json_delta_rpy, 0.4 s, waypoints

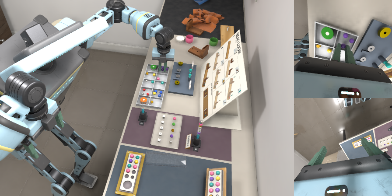R 326 -236 336, 0 0 -100, 0 100 0, 110. L 396 519 33, 0 0 -100, 95 31 0, 14. Base. Camera 790 -550 1031, -28 62 -73, 91 42 0

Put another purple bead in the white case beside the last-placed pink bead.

{"right": {"position": {"x": -0.4, "y": -0.1, "z": 0.3}}, "left": {"position": {"x": 11.2, "y": -32.8, "z": 71.9}, "rotation": {"roll": 0.0, "pitch": -0.1, "yaw": 0.0}, "grip": 0.09}, "base": {"forward": -0.1, "left": 0.2, "turn_left": 0.0}}
